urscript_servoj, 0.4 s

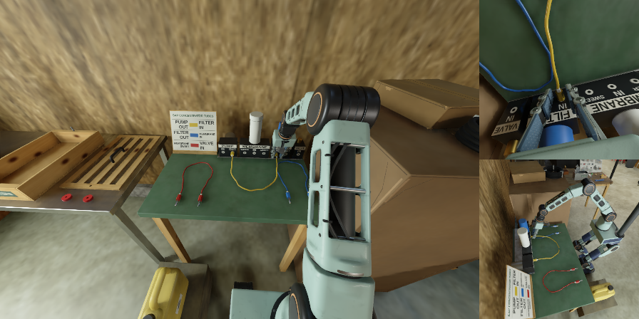R joints 6 42 4 82 -1 36 -4, 702 -29 61, 35 1 -94, -2 100 1, 32. Torso joints 250. Base. Head 3 41. Camera 5 140 615, 76 4 -65, 6 -100 0
servoj([0.1039, 0.7285, 0.0706, 1.4341, -0.0208, 0.6255, -0.0671])
rq_move(195)
set_torso([0.250])
set_base([0.000, 0.000, 0.0000])
set_head([0.0559, 0.7076])

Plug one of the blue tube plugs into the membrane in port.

servoj([0.0018, 0.5685, -0.0543, 1.5928, -0.0329, 0.6277, 0.1805])
set_base([0.000, 0.000, 0.0002])
set_head([0.0536, 0.7084])
